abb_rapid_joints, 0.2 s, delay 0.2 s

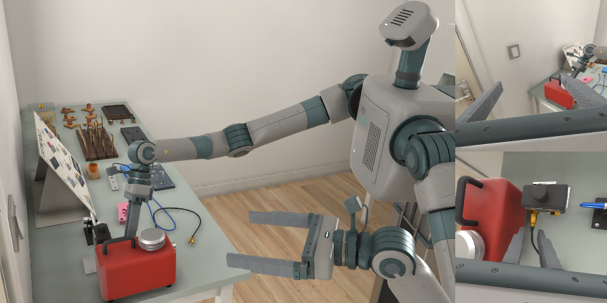R joints 62 6 -50 52 -116 77 15, 792 20 78, 13 46 -88, 32 -86 -40, 28. L joints -7 42 40 138 -104 60 -3, 517 409 369, 90 -40 -16, -39 -92 4, 128. Torso joints 750. Base. Camera 628 1070 847, -9 -91 -41, -100 8 6
T_ROB_R: MoveAbsJ [62.2,6.1,-49.5,51.9,-115.5,76.6,14.6], vmax, fine, tool0;
T_ROB_R: g_MoveTo 28.0;
T_ROB_L: MoveAbsJ [-7.2,42.1,40.4,138.0,-103.9,60.0,-3.3], vmax, fine, tool0;
T_ROB_L: g_MoveTo 128.0;
Set_torso [750.5];
Set_base [0.0,0.0,0.0];

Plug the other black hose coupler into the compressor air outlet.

T_ROB_R: MoveAbsJ [62.6,8.0,-49.4,55.9,-114.9,78.9,15.6], vmax, fine, tool0;
T_ROB_L: MoveAbsJ [-7.2,42.2,40.4,138.1,-103.9,60.0,-3.2], vmax, fine, tool0;
Set_base [0.1,0.0,0.0];
